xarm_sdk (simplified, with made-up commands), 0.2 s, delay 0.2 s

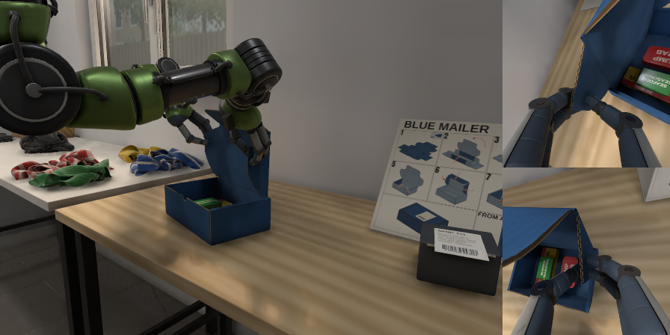R 543 -92 189, 46 23 -86, 23 -96 -14, 0, tips 0 -7 145, 12 7 146, -12 7 146. L 587 202 186, 60 -35 -72, -79 -42 -45, 0, tips 0 6 144, 12 -10 146, -12 -10 146. Base. Camera 77 -726 330, 58 79 -21, 81 -59 1
right.set_servo_cartesian([543.0, -92.3, 188.7, -170.8, -29.4, 8.6])
right.set_gripper_position(0)
right.move_thumb(0.0, -7.0, 144.5)
right.move_index(11.5, 7.5, 146.1)
right.move_middle(-11.5, 7.4, 146.3)
left.set_servo_cartesian([586.8, 202.0, 186.0, -148.3, -31.6, -79.9])
left.set_gripper_position(0)
left.move_thumb(0.0, 6.1, 143.8)
left.move_index(11.5, -9.9, 145.5)
left.move_middle(-11.5, -10.2, 145.9)
base.move(0.0, 0.0, 0.0)

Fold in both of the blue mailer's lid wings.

right.set_servo_cartesian([540.7, -90.9, 188.6, -170.8, -30.1, 7.1])
right.move_thumb(0.0, 15.1, 131.5)
right.move_index(11.5, -10.8, 136.9)
right.move_middle(-11.5, -11.3, 136.7)
left.set_servo_cartesian([564.7, 193.3, 187.4, -160.8, -31.2, -57.3])
left.move_thumb(0.0, -15.1, 131.3)
left.move_index(11.5, 6.2, 137.3)
left.move_middle(-11.5, 8.3, 137.3)
